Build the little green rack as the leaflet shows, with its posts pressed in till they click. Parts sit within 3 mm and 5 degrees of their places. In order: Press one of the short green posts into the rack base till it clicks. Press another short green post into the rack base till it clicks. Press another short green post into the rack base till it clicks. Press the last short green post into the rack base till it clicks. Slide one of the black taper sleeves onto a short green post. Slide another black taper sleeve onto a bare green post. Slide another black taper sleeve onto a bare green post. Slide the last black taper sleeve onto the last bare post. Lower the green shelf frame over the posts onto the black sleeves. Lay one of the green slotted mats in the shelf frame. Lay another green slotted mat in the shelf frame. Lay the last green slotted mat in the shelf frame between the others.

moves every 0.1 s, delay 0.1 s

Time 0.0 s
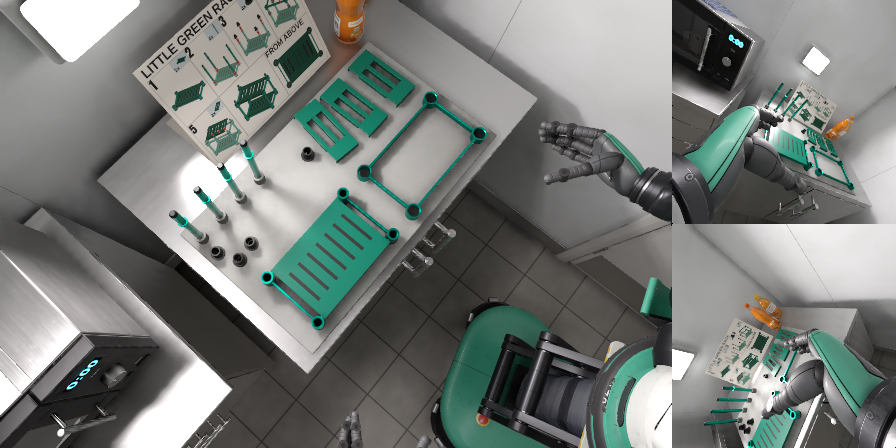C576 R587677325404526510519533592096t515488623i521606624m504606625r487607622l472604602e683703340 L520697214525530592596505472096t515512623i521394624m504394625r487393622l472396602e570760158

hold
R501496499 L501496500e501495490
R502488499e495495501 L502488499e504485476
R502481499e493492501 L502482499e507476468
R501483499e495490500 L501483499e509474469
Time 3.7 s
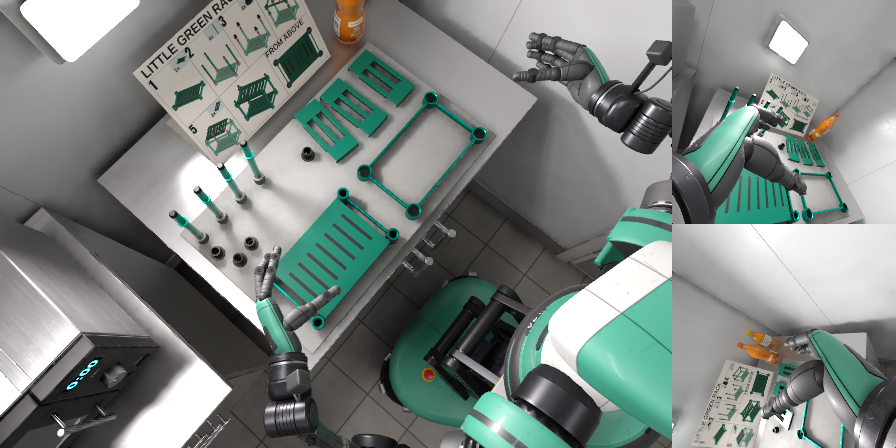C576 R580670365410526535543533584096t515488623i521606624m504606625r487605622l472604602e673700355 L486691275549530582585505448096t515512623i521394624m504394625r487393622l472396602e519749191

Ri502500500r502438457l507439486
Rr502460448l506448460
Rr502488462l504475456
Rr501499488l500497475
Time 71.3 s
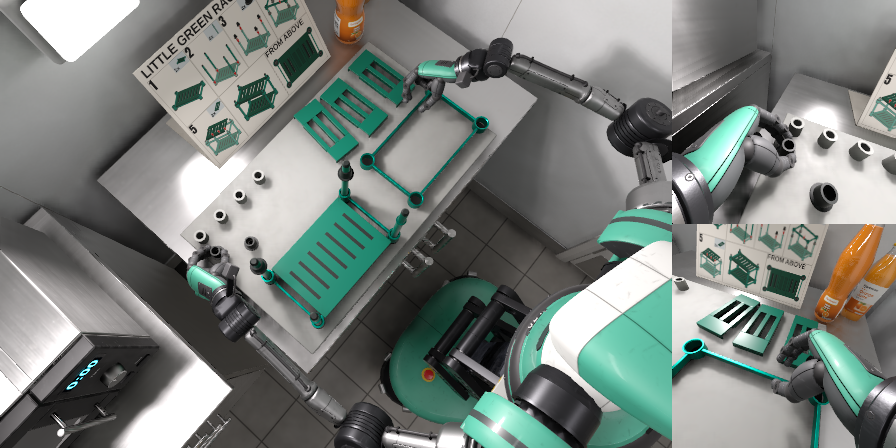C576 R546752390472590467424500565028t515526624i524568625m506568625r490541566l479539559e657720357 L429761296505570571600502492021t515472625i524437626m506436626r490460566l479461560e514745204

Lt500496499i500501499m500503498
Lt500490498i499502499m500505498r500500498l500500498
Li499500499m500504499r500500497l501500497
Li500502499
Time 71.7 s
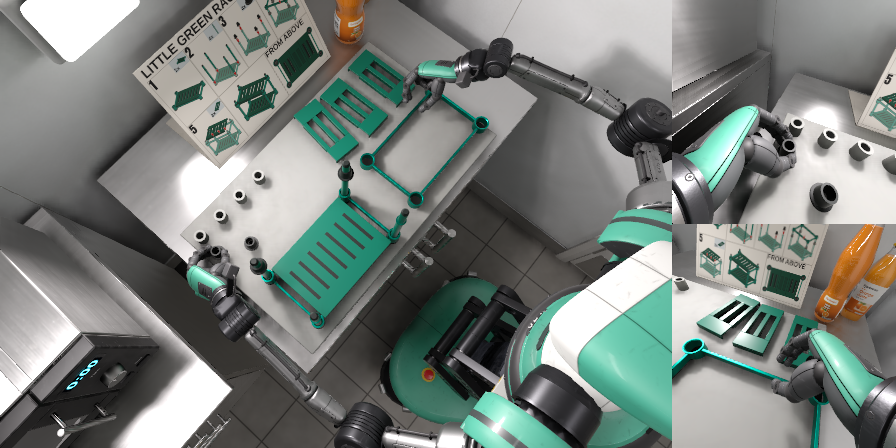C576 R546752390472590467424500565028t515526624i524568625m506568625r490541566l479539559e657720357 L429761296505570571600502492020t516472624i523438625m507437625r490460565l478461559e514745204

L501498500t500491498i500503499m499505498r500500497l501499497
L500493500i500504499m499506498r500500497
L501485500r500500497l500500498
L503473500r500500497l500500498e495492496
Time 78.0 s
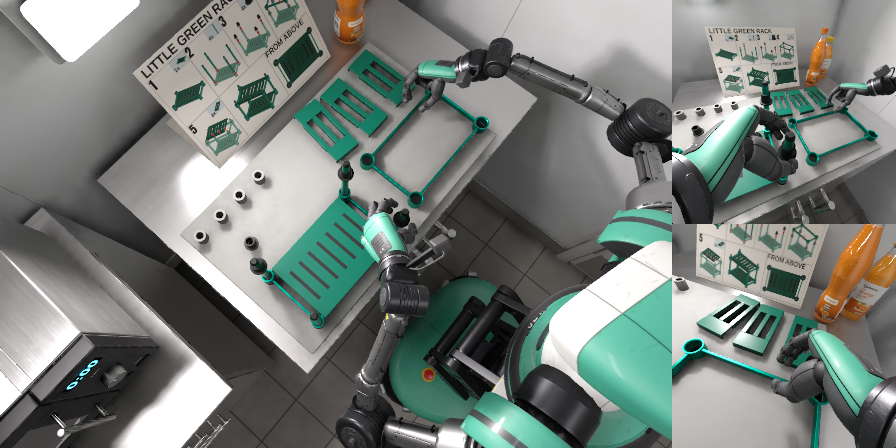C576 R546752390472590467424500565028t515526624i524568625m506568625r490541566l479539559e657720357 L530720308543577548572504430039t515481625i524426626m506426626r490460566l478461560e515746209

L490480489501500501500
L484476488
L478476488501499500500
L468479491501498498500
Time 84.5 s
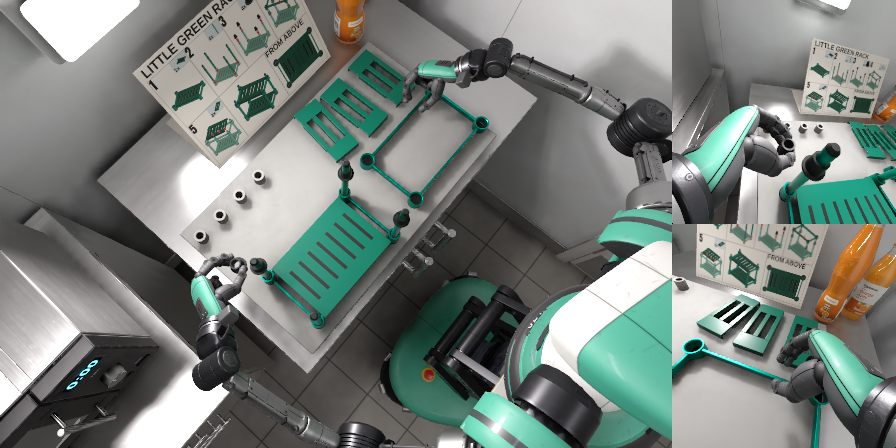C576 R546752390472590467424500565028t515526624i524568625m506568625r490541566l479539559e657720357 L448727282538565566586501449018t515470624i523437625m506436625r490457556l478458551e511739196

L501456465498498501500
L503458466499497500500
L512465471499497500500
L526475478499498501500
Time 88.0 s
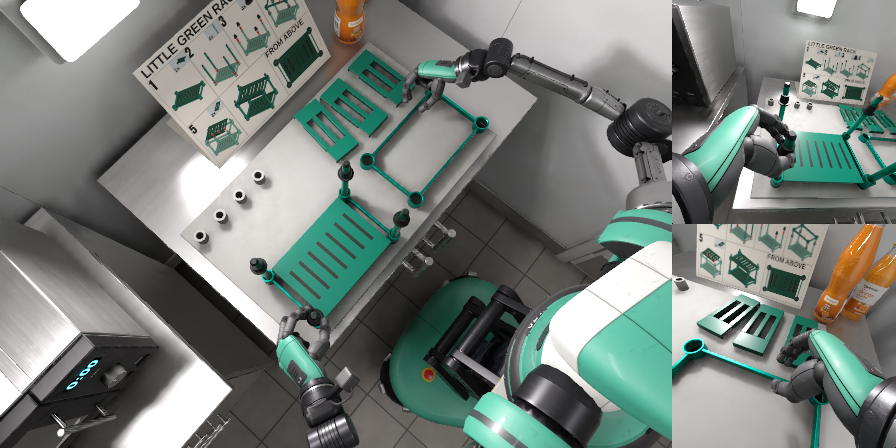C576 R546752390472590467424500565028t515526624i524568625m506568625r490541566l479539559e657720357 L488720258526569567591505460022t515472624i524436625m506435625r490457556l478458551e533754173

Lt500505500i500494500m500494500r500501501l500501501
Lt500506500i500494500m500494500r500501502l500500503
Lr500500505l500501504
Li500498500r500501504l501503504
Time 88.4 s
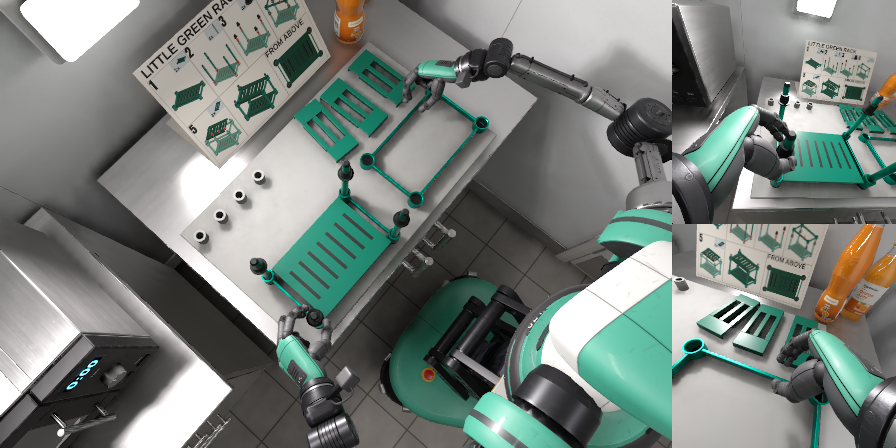C576 R546752390472590467424500565028t515526624i524568625m506568625r490541566l479539559e657720357 L488720258526570567591505460033t515477624i524429625m506428625r490458557l478458553e533754173

Lr500501507l501502505
Lt500503500i500497500m500498500r500501505
L500498499r500501504
L499494495r500500502l500500501
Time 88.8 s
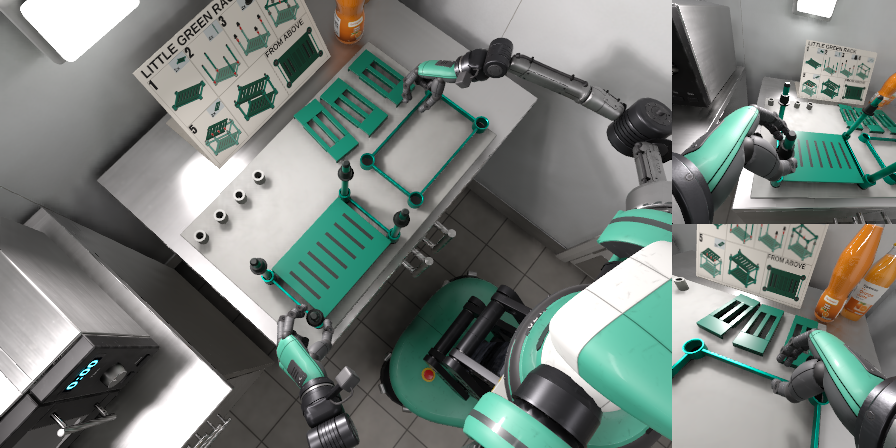C576 R546752390472590467424500565028t515526624i524568625m506568625r490541566l479539559e657720357 L488720258526570567591505460038t515480624i524427625m506427625r490459565l478461558e533754173

L497489491500500501500r500500501
L496479489499501501500
L496470490498501501500t501498500i500501500m500502500
L502468500497502501500t501495500i500505500m500505500
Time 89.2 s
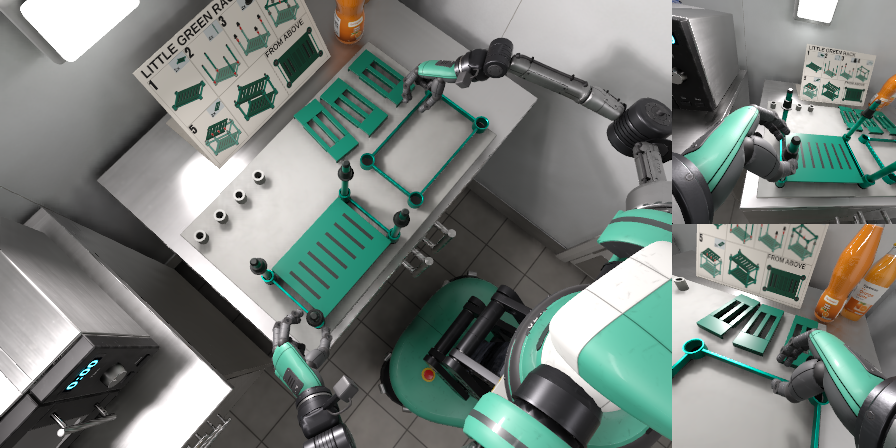C576 R546752390472590467424500565028t515526624i524568625m506568625r490541566l479539559e657720357 L487713255525570566591506459040t515481624i524426625m506426625r490460566l478461559e530751173

L511472513496504502500t500495500m500505500
L521481526495504503500t500496500i500505500m500504500e476474506
L528490535495504503500t500496499i500501499m500502499e478477510
L532496540496504502500t500499500i500501500m500501500e479478514
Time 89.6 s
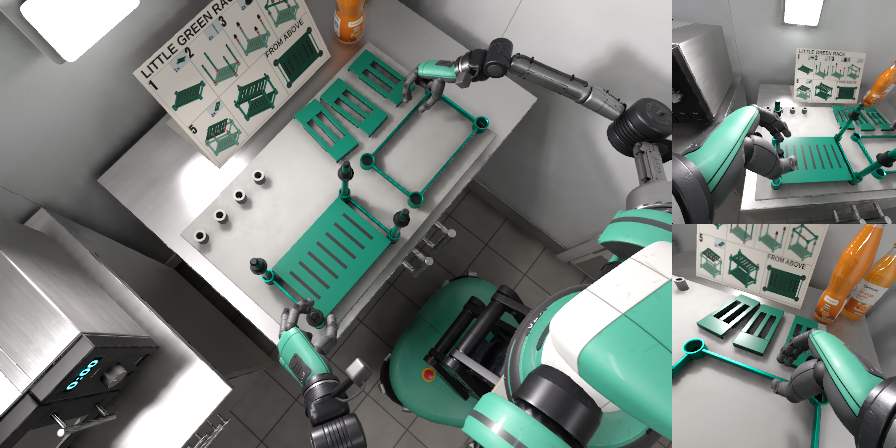C576 R546752390472590467424500565028t515526624i524568625m506568625r490541566l479539559e657719357 L493704262526575560589506454029t515475624i524431625m506431625r490460566l478461559e519740173

L533499543496504502500t500498500i500501500m500501500e478479521
L533499543496504502500t500495499i500503500m500503499r500500498l501500499e478481531
Re501497501 L534499543495505502500t500501500i500500501m500499500r500500501l501500501e480485542
L534499544495505503500i500499500m500499500r500500501e484488550
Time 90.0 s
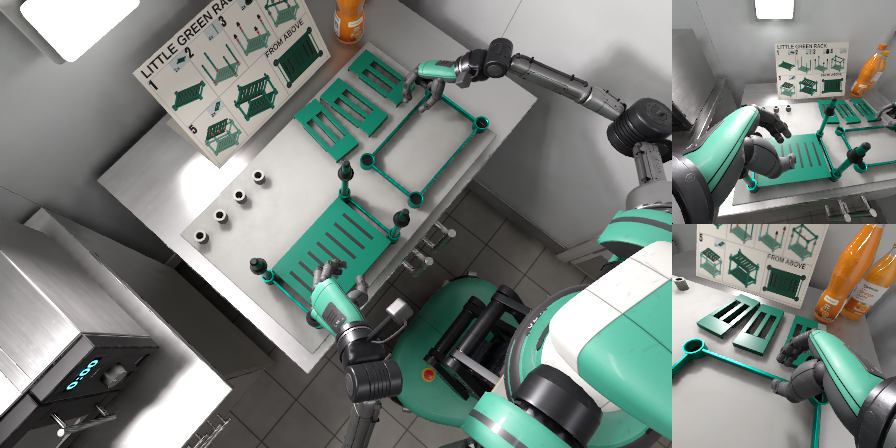C576 R546752390472590467424500565028t515526624i524568625m506568625r490541566l479539559e657720357 L506703279527580553586505449023t515472624i524433625m506434624r490460565l479461559e509731182

L535499544496504503500i500499500r500500501l500500501
L535499544496504502500
L534499543496504502500
L533498543495504503500
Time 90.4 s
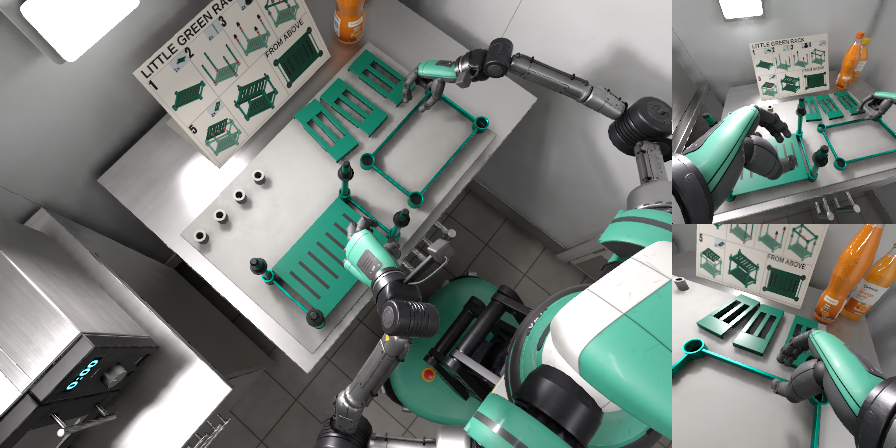C576 R546752390472590467424500565028t515526624i524568625m506568625r490541566l479539559e657719358 L520703298528585545582503443028t515475624i524432625m506432625r490460566l479461560e503725204

L533499543495504503500
L533501542496504502500
L533504540496504502500
L529512536497503502500
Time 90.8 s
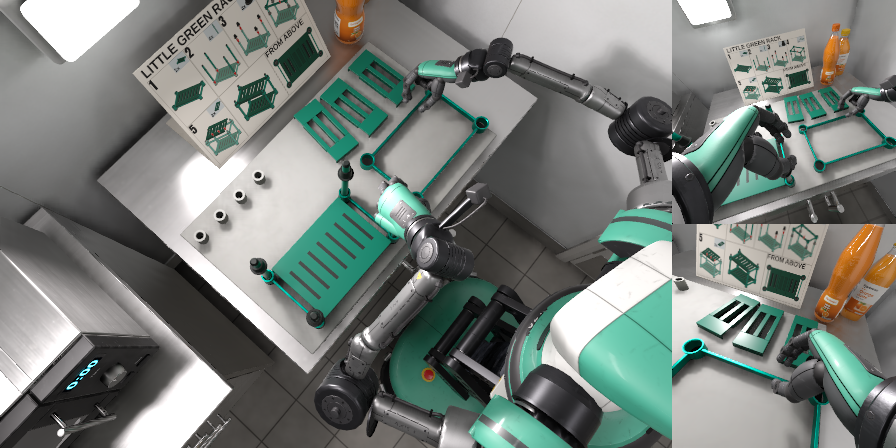C576 R546752390472590467424500565028t515526624i524568625m506568625r490541566l479539559e657719358 L534704316527589537579502438028t515475624i524432625m506432625r490460566l479461560e505719226

L525523532499502501500
L521534527500501500500
L518541523
L516545521
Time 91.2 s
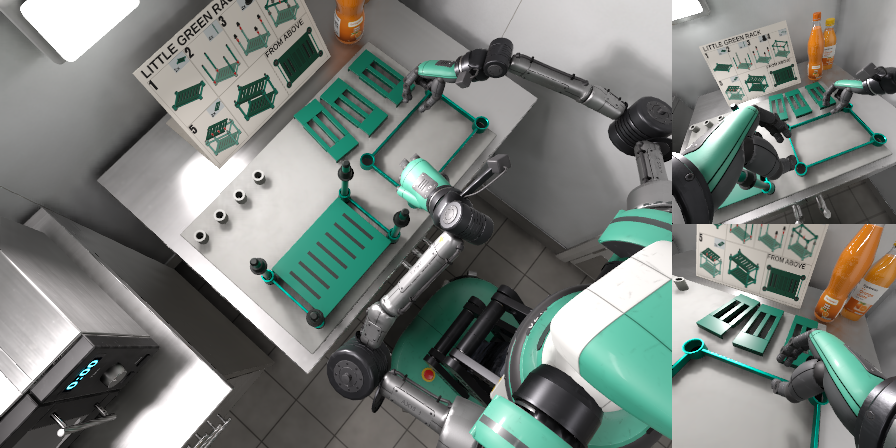C576 R546752390472590467424500565028t515526624i524568625m506568625r490541566l479539559e657719358 L544715329526591533577501436028t515475624i524432625m506432625r490460566l479461560e511719238

L517546521e509519503
L518546521
L517545521
L516544521500500499500
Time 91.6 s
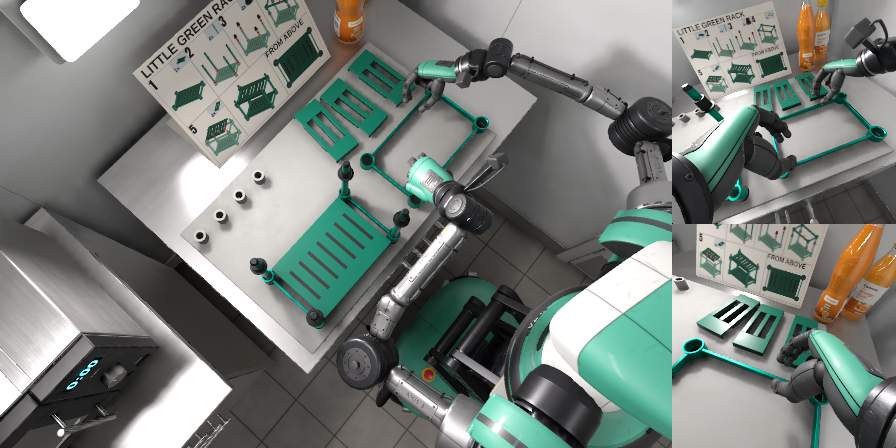C576 R546752390472590467424500565028t515526624i524568625m506568625r490541566l479539559e657719358 L551735338526591533577501436028t515475624i524432625m506432625r490460566l479461560e515727240

L515541519
L512532515
L508521510
L504511505
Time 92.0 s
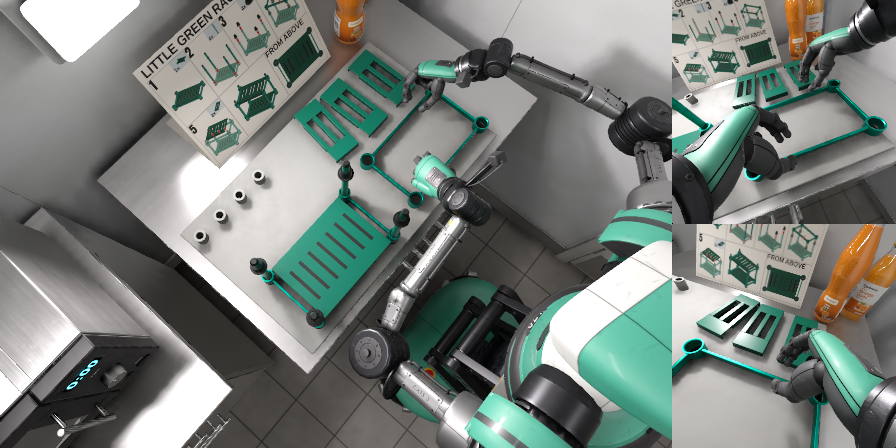C576 R546752390472590467424500565028t515526624i524568625m506568625r490541566l479539559e657719358 L557751346527591533577501436028t515475624i524432625m506432625r490460566l479461560e521734243

Le499499500
hold
hold
R500503499t500502500i500498500m500498500 L501502500t500499500i500501500m500501500
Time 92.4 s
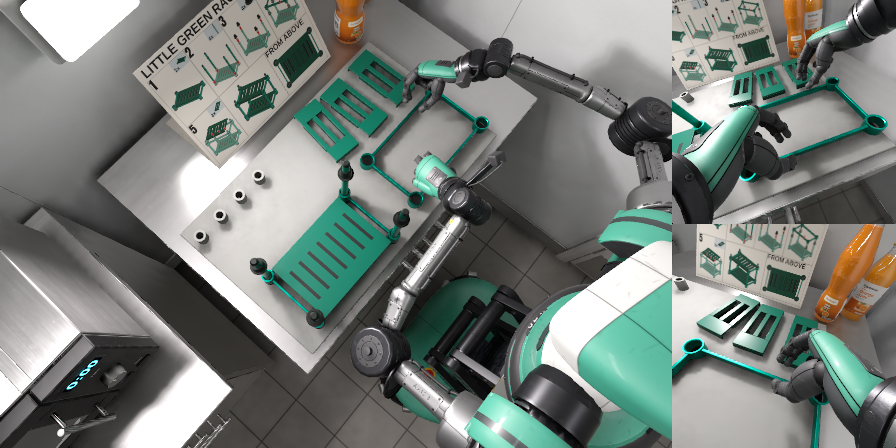C576 R546752390472590467424500565028t515526624i524568625m506568625r490541566l479539559e657719358 L557753347527590533577501436028t515475624i524432625m506432625r490460566l479461560e522734244

R499507498t500504499r500500499 L502506501t500497500
R498512497500499500500t501515496i499493498m500493498r500500498l500501498 L503511502501500500500t501486497i499506499m500506499r500500498l500500498
R498515496t500501500i500499500m500499500r500499500l499500500 L503514502t500497500i500503500m500503500r500500499l501500500
R498515497t500506499i500496499m500497499r500500499l500500499 L502515502t500494498i500504499m500503499l500500499
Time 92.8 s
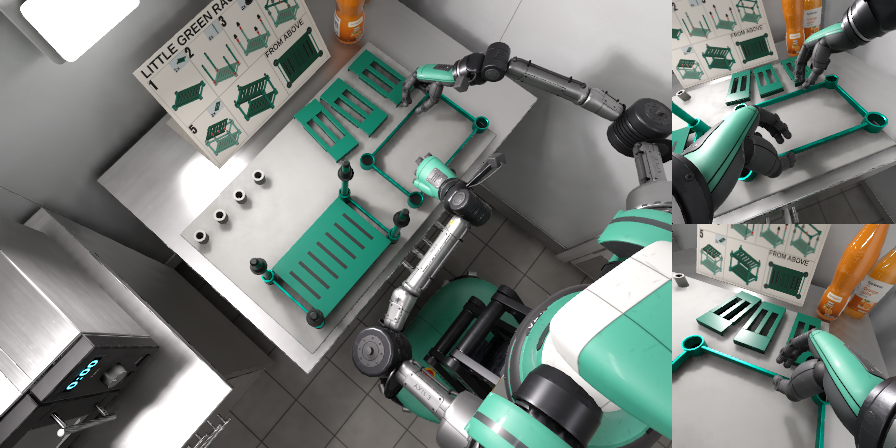C576 R546756389472590467423500564014t516534622i523563624m506564624r490540565l479539558e657720357 L558756347527590534577502436016t516467623i523435625m506436624r490460565l479461559e522736244

R498512497t499495502i501501501m500500501r500500501l500500501 L502513502t499504502i501500501m500500501r500500501l500500501
R499508498t500500501i500497501m500497501 L502508501t500500501i500503500m500503501
R500505499t500501501i500497501m500497501 L501504500t500500501
Rt500503500i500495500m500495500 L500502500t500496500i500505500m500505500
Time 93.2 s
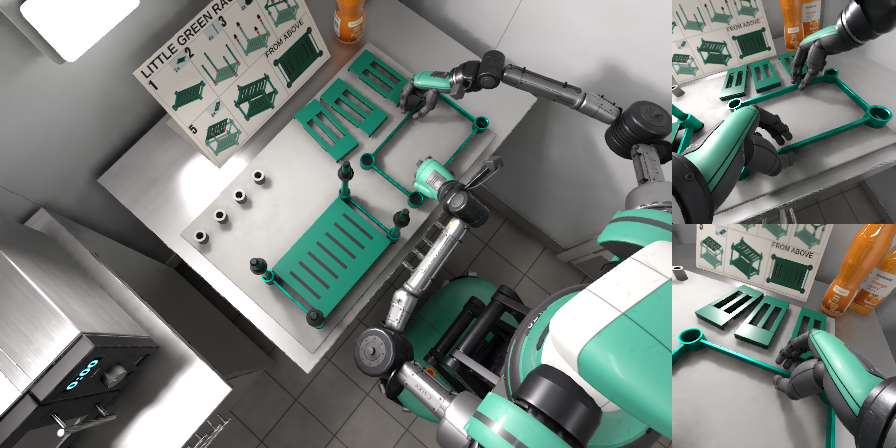C576 R545760389472590467423500564015t515532624i524562626m506562625r490540566l479539559e656721357 L559761348527590534577501436015t515468624i524438625m506438625r490460566l479461560e524738243

Rt500504500i500494500m500495500 Lt500496500m500505500
Rt500504500i500494500m500495500 Lt500496500i500504500m500505500
Ri500494500m500495500 Lt500496500i500505500m500505500
Rt500504500i500496499m500495499 Lt500496500i500505500m500505500
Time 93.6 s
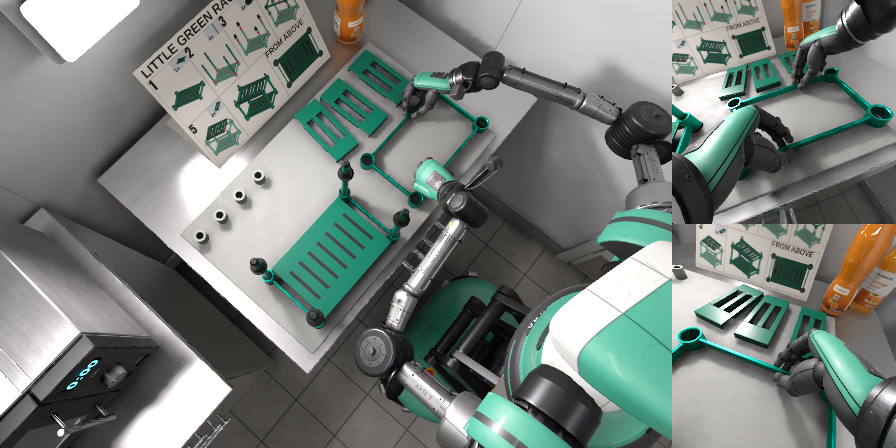C576 R545761389472590467423500564005t515537624i524556626m506557626r490540566l479539559e657722357 L559761348527590534577501436006t515464624i524443625m506444625r490460566l479461560e524738243

Rt500505498i499495498m500497498 Lt500501500i500505500m500503500
R500500499t502518493i497490495m499492495r500500498l500500498 Lt500494498i499503499m500503498
Rt504529486i496484493m499487492r500500497 Lt502480492i498508496m500508495r500500498l500500498
R500497500t504533483i496483492m499485492l501500497 L501498500t504468486i497513494m499514492r500500497l501500497
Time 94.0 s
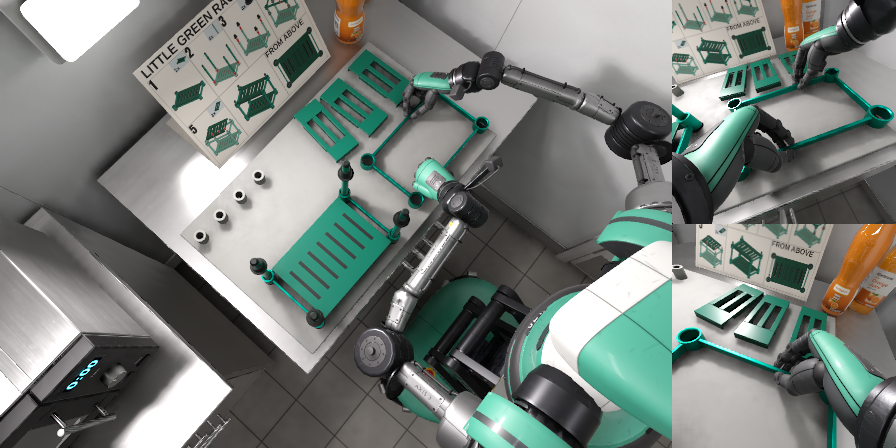C576 R545761388472590467423500564001t515538624i524554625m506554625r490540565l478539558e656722357 L559761348527590534577501436002t515464624i524446625m506446625r490460566l479461560e524738243

R500493500r500500497 L500494500t504466483i496515493m498515491r500500497
R500484499i495483492r500500497l501501498 L500485499m498516491r500500497l501499497
R499474498r500500497l501501498 L499474498i497516493r500500497e496488505
R499463498r500500497l500500498 L499463498r500500497l500500498e494483507
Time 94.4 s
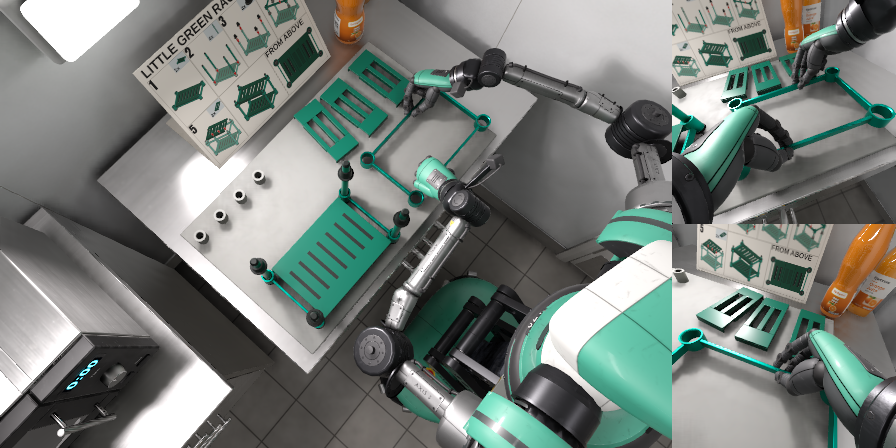C576 R545757388472590467423500564000t515539624i524553625m501553624r490540561l479540555e657721357 L559757348527590534577501436000t515461624i521447625m508446625r490460562l479460556e524737243

R498455497r500500497l500500498 L498455497r500500497l500500498e495481509
R498450497 L498451496e496480510
R497447496r499501498l500501498 L497448495t506466483i491513494r500499497l500499498e496478511
R497447496 L497448495e497476511
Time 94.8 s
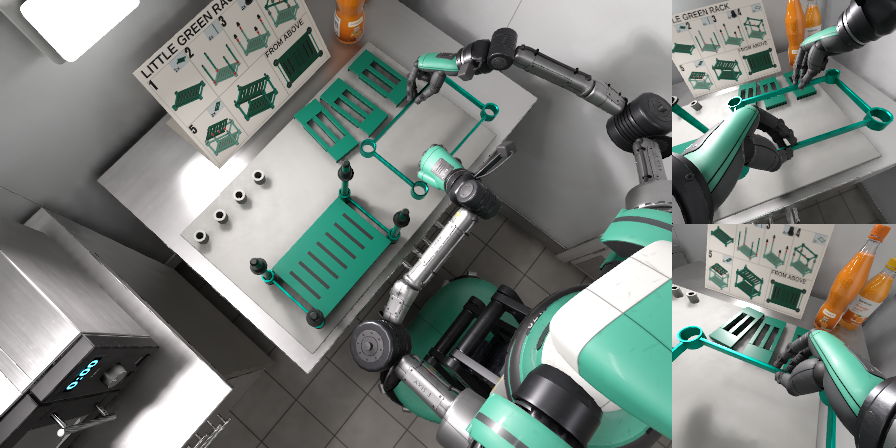C576 R544738387472590467423500564000t514538624i524553625m501553624r491540558l479540553e655716359 L558738347527590535577502436000t514462624i528448625m507446625r490460559l479460553e522730247

R497447496 L498448495t507467483i493515493l500499498e494468510
R497446496i495482492m504486492r500501499l500501499 L497449495500501501500i498517492r499499499e489455506
R497448496 L496450494e488451502
R493452491 L493453490499500500500e488453496
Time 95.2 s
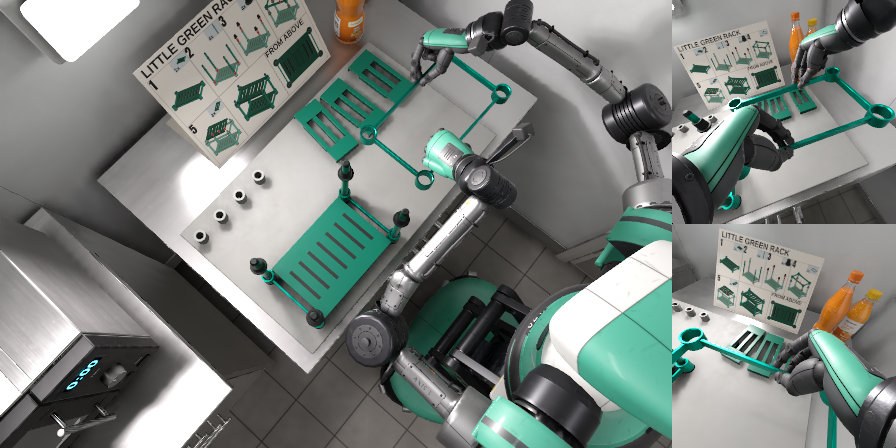C576 R543716386472590467423500564000t515538624i526553625m502553624r490541557l478542551e649711360 L556717345526590534576502436000t516462624i527447625m507447625r490459557l478459551e519716251

R488461484t503533483i493483491r500501499 L488460484i492514493r500498499l500499500e485459487
R481470475 L480470476e480471476
R474479467 L474479468500501500500e479488471
R469485462 L470486462i492515493e478501466
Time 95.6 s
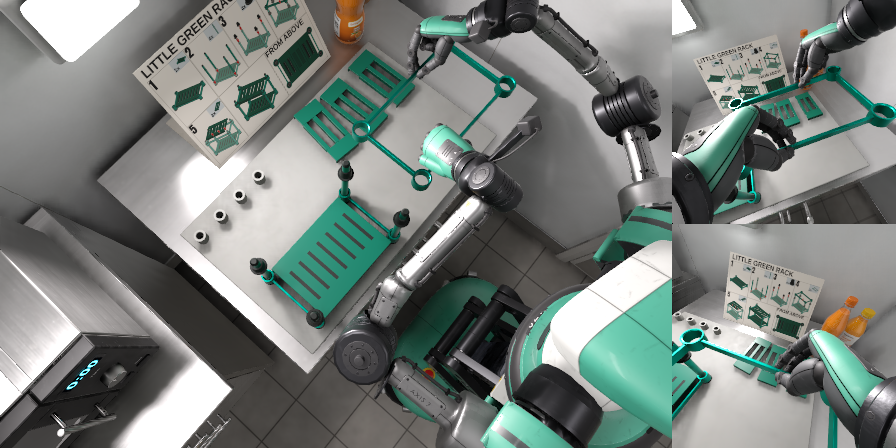C576 R537701378472590467423500564000t514538624i521553625m502553624r490542556l478542551e641705361 L550701337527590534577502436000t517462624i527447625m507447625r490457556l478458551e512699246

R468490460 L468491460e479506462
R468493460i499483493r500501500 L467494459e481508460
R469496460 L468497459e484508458
R469500460 L468500459
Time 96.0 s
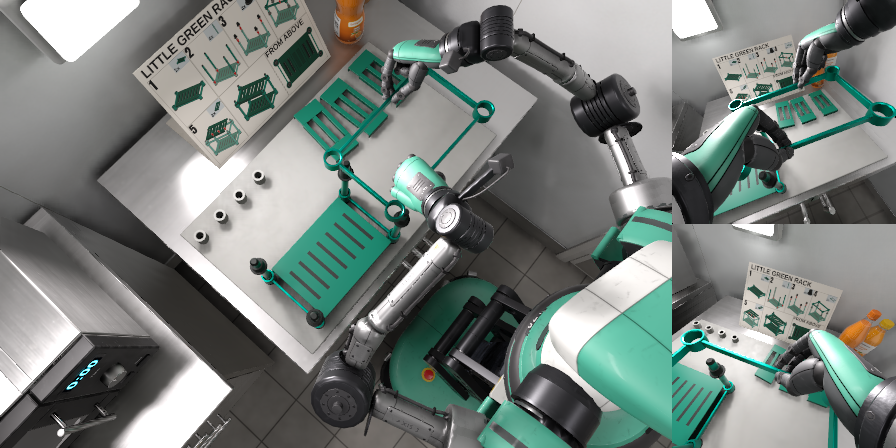C576 R524698361472590467423500564000t514538624i522553625m502553624r490543556l478542551e629703360 L537698320527590534576502435000t516461624i517447625m506446625r490457556l478458551e504701230

R469499460t503533483i496482491 L468500460
R469501459 L468502460
R469500459e470493489 L468501460499500500500t504467483i502517492
R469499459e470492487 L467500459
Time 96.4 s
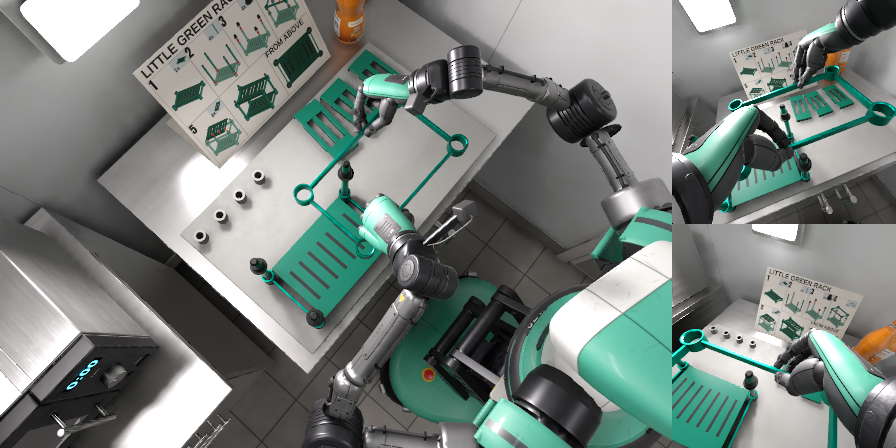C576 R510698344472590467424500564000t515538624i523553625m502553624r490543556l478542551e616701356 L524699303527590534576502435000t516462624i518447625m506447625r490457556l478458551e499705210

R469499458e468492484 L467500460i500516493
R469500459e469493482 L468501461t502467483i496513494
R470501460499500500500e469494480 L469501462
R474502465e475494482 L473503467
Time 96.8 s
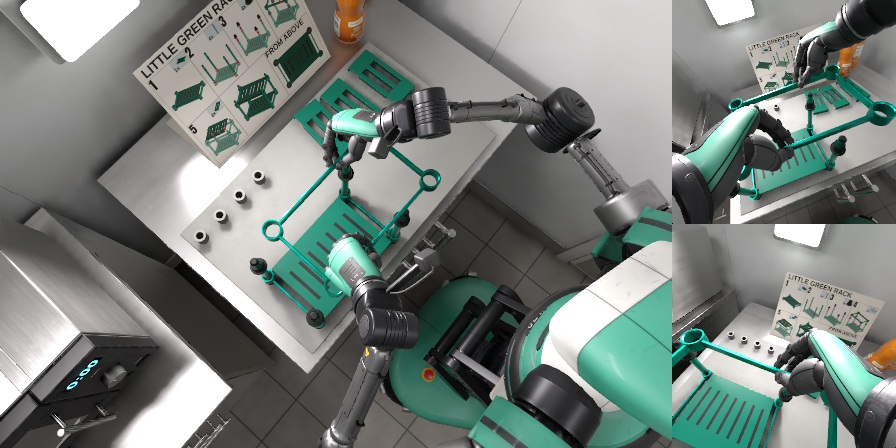C576 R497699327472590467424500565000t514538624i523553625m502553624r490543556l478542551e603698350 L510699286527590534576502435000t516462624i524447625m507447625r490457556l478458551e501708189

R481505473t502533483m503485492e482498486 L480506475
R489507484500500501500 L488507486500501500500e508503479
R496507493 L495506495e504504491
R500505498 L499505500
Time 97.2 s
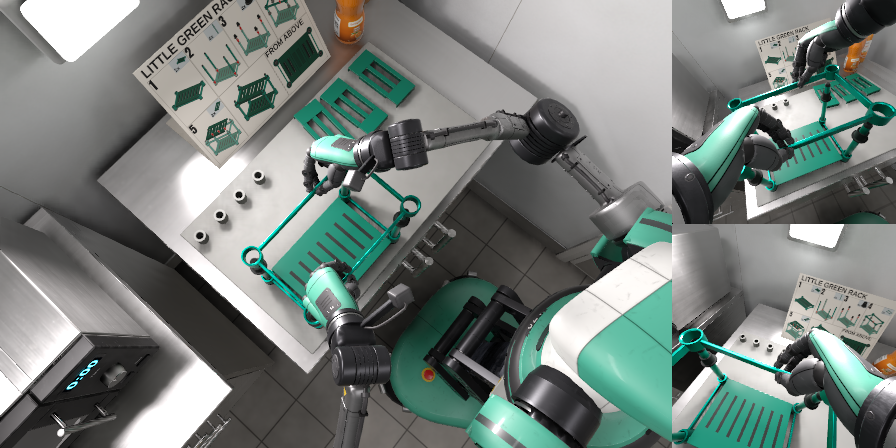C576 R490701317471590467424499565000t514538624i523553625m503553625r490543556l478542551e595697344 L503702276527590534576502435000t516462624i524447625m507447625r490457556l478458551e505708174

Rm501486492
hold
Rt501533483m499489494
Rm497493497
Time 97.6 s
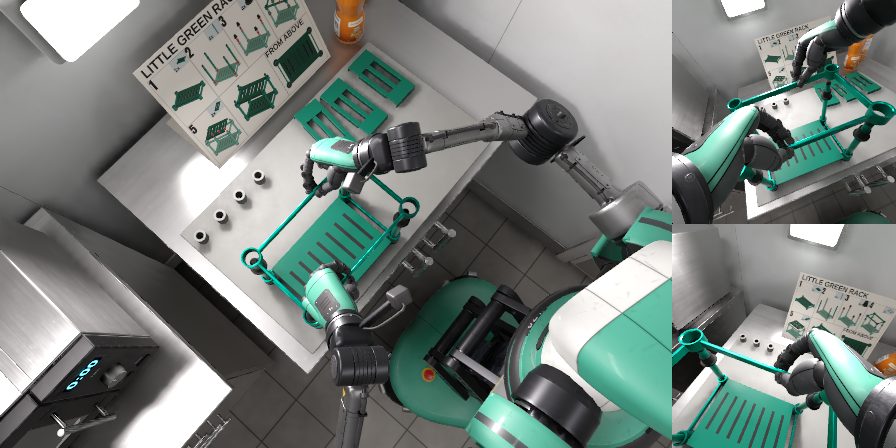C576 R489702317471590467424499565000t514538624i523553625m509553625r490543556l478542551e595698343 L503703276527590533576502435000t516462624i524447625m507447625r490457556l478458551e506709173

R501501500 L500500502
R500503500499500500500t503533483m499489494 L500501502499499499500
R500508500498499499500 L499505501498499499500
R500513500497499499500 L499509501498500500500
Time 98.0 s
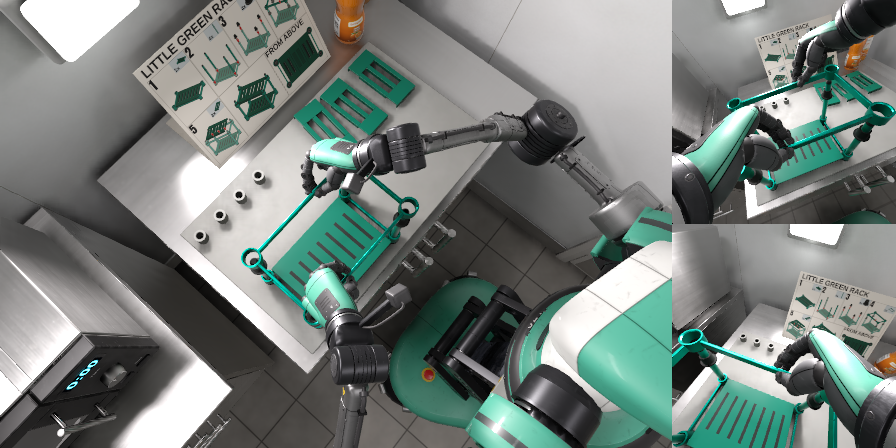C576 R489703317471590467424500565000t514539624i523553626m507554625r490543556l478542551e595698343 L503704276527590533576500435000t516462624i524447625m507447625r490457556l478458551e506709174

R500517499 L499514501498500500500
R500519499 L500518501
R501519499499499500500 L501518501
R501517499 L501516501
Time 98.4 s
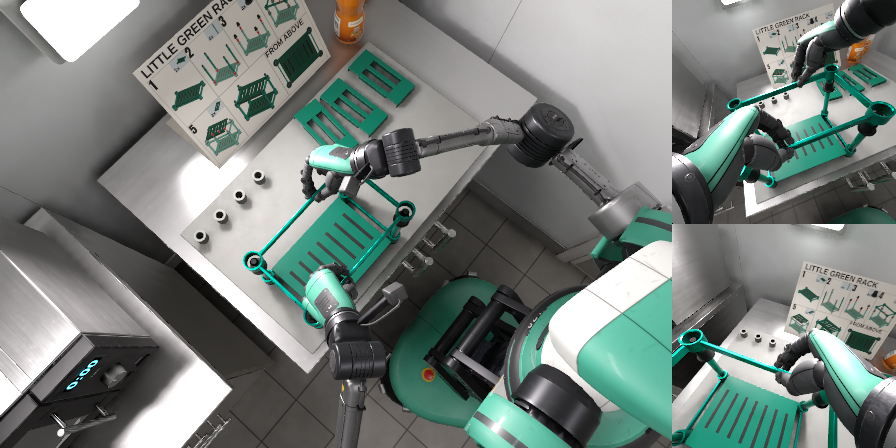C576 R489711317472589465424502565000t514539624i523553626m507554625r490543556l478542551e595702344 L502710276527591530576499435000t516462624i524447625m507447625r490457556l478458551e506710172

R501513499 L500514500
R501512499 L500512501
R502511499 L500511501
R502511499 L500511501
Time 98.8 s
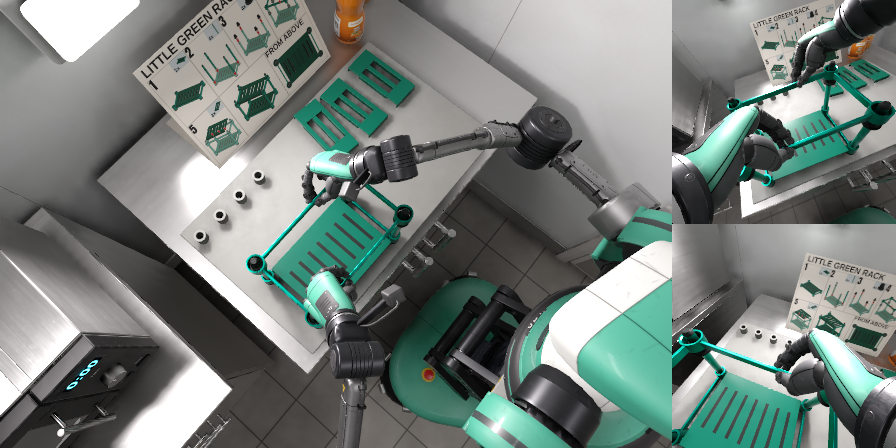C576 R489717317472589464424502565000t514539624i523553626m507554625r490543556l478542551e596706345 L502716276527591531576499435000t516462624i524447625m507447625r490457556l478458551e508711169

R501509499 L500509501
R501506499t504532483 L500506501
R501503499t502517493i498490496m499494497 L500503501t501482493i498507497m499508496
Rt499500500i500500501m500499500 Lt500499500i500501500m500501500
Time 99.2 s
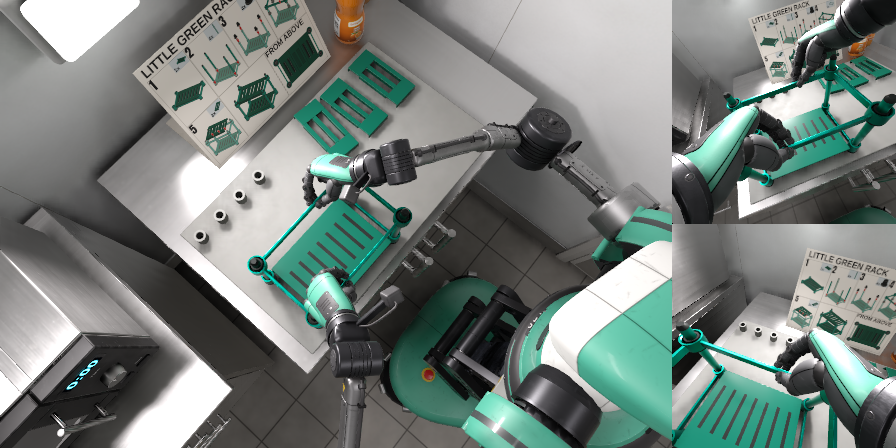C576 R489720317472589464424502565000t514539624i523554626m507554625r490543556l478542551e597708345 L502720276527591530576499435000t516462624i524447625m507447625r490457556l478458551e509711167

R501501499t500499500i500501500m500501500 Lt500501500i500499500m500499500
Rt500499500i500501499m500501500 Lt500501500i500498500m500498500
Rt500498500i499501499m500502500 Lt500501499i500497500m500497500
Rt500498500i499502500m500502500 L500499500t500501499i500497500m500497500
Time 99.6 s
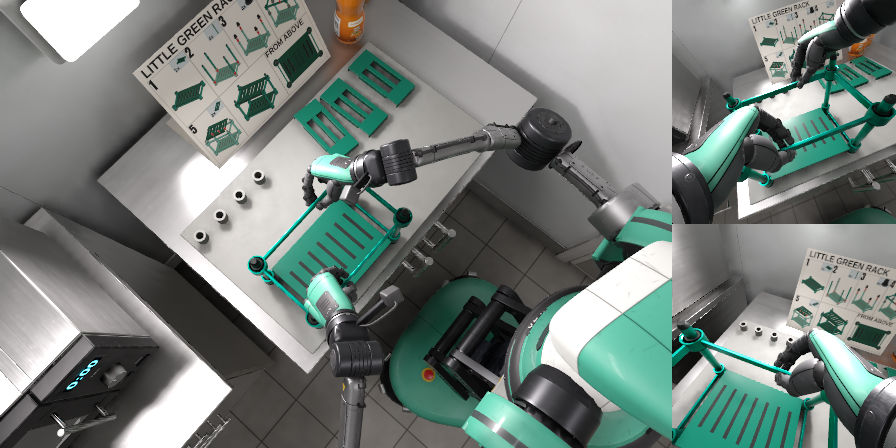C576 R489720316472589464424502564005t514537624i524556626m507556625r490543556l478542551e597708345 L502720276527591531576499435005t516465625i524445625m507445625r490457556l478458551e509711167

Rt500492500i500509499m500509499r500498503l500498502 Lt500507499i500492500m500491500r500502503l501502502
Rt501494500i500509499m499507500r500497504l501498503 Lt500507500i500492500r500503504l500501503
Ri501506499r500498506l501498506 Lt500504500r500502507l501502505
Ri500501500 Ll500501504
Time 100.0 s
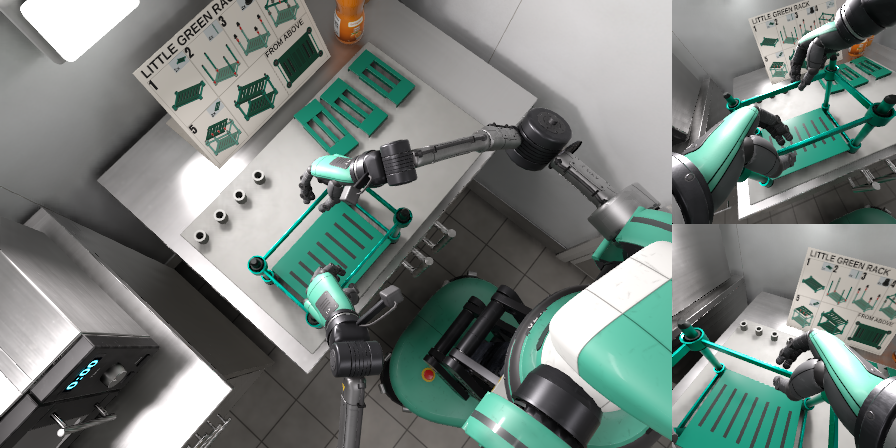C576 R489720316472589464423502564019t514530624i523564625m507564625r490540559l479540554e597708345 L502720276527591531576499435019t516472624i524437625m507437625r490459559l478459553e509711167

Rt500495500i500503500m500504500 Lt500503500i500495500m500495500r500501503
Rr500500502l500500502 Lr500500502l500500502
Rr500500502l500500502 Lr500500502
Rr500500502 Lr500500502l501500502
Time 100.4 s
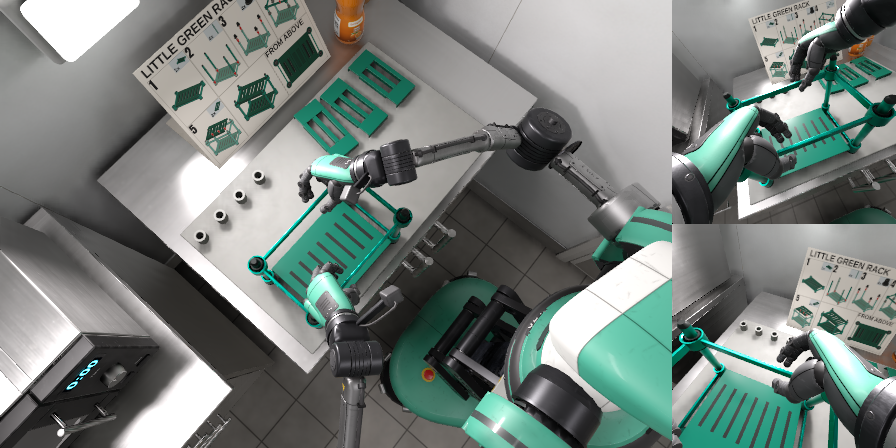C576 R489720316472589464423502564027t514526624i523567625m507568625r490540564l479539558e597708345 L502720276527591531576499435027t515474624i524432625m507432625r490460564l478460557e509711167

R500498500r500500502 L501499500
R500496500 L501497500r500500501
R500490500e499492500 L500491500l500501501
R500480500e498486500 L500481500
R500469501 L500471499
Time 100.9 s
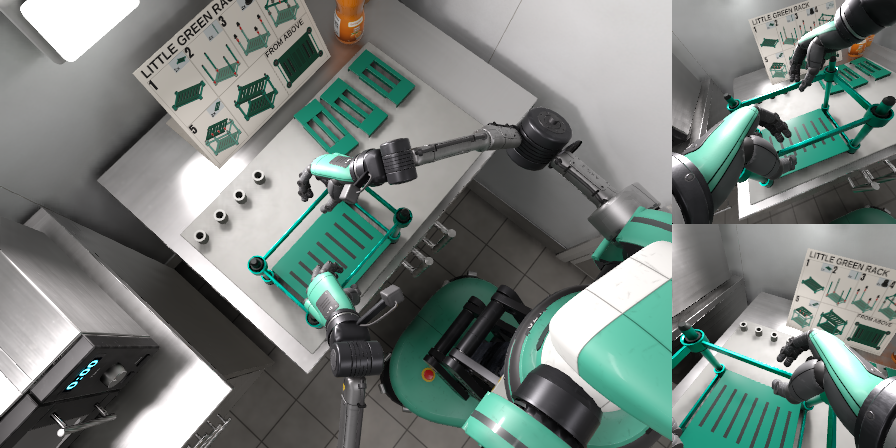C576 R489719316473589464423503564028t514525624i523568625m507568625r490540566l479539559e597707345 L502718276527591531576499435028t515475624i524432625m507431625r490460566l479461559e509711168

R500461500 L500462499
R500461500 L500461500
R500469500 L500469500
R500481499 L501480500
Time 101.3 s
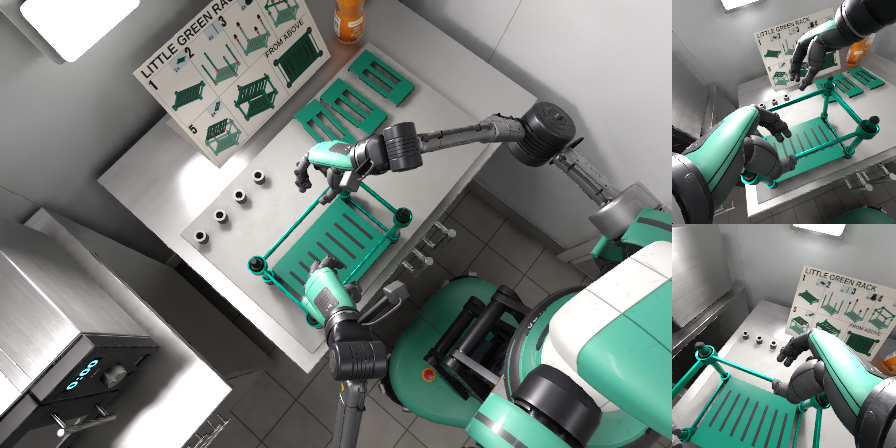C576 R489704317472589464424503564028t514525624i523568625m507568625r490540566l479539559e594699343 L502704276527591531576499435028t515475624i524432625m507431625r490460566l479461560e505710176

R500491500
L500498500
hold
hold
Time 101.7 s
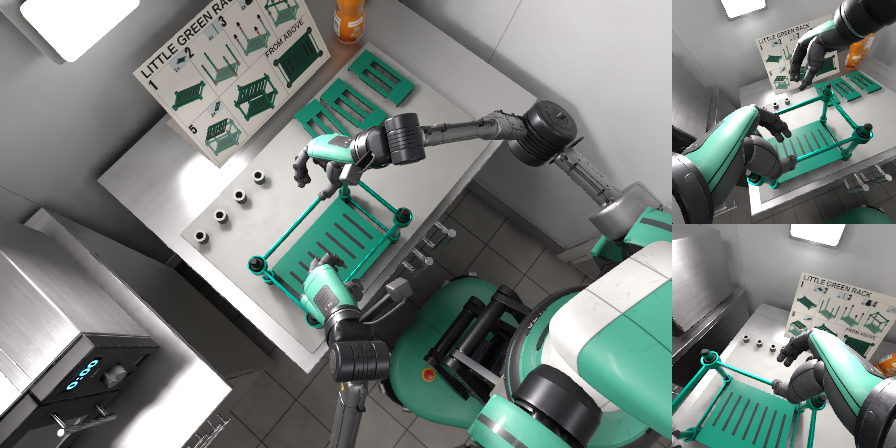C576 R489699317473589464423503564028t514525624i523568625m507568625r490540566l479539559e593696342 L502699276528591531576499435028t515475624i524432625m507431625r490460566l479461560e503709179

Ri500502501
Rt500492502i499510503m499494496
Rt500479502i496523502m498479478
Rt501469500i496531499m499478463
Rt501472497i494526496m502486462
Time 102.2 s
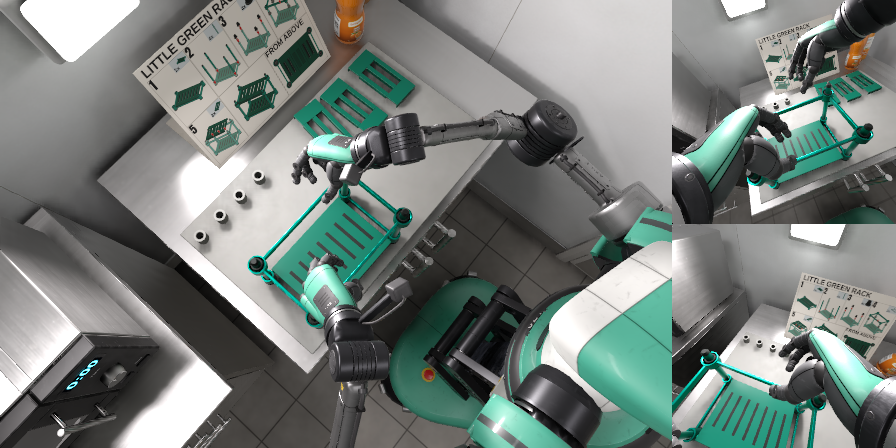C576 R489699317472589464423503564043t514511626i521586628m504552610r490540566l479539559e593696342 L502699276528591531576499435028t515475624i524432625m507431625r490460566l479461560e503709179

Ri495514496m501496476
Rm500498489
Rt500497499m500499494
Rm500500496
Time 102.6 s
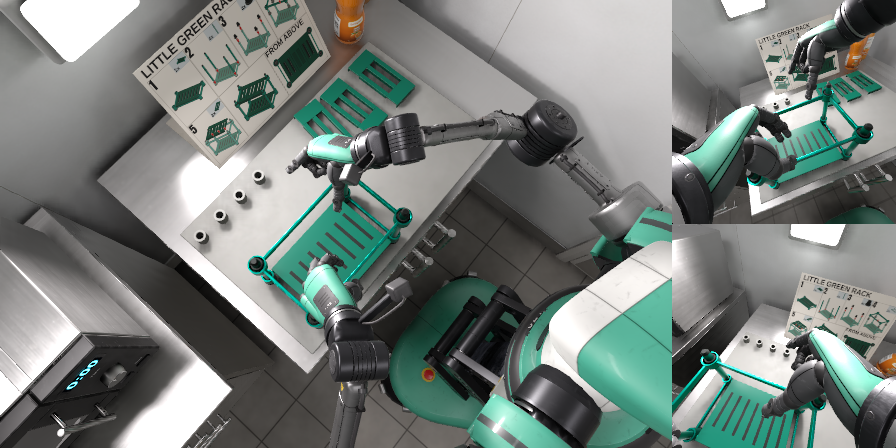C576 R489699317472589464423503564070t515489623i515604624m506543578r490540566l479539559e593696342 L502699276528591531576499435028t515475624i524432625m507431625r490460566l479461560e503709179

hold
hold
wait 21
R498499503502498500500t500510502i500496501 L496499498502498499500t500505500i500495500m500496500
R494499508504496501500t500515502i500491501 L491498496504496498500t500507500i500493500m500493500
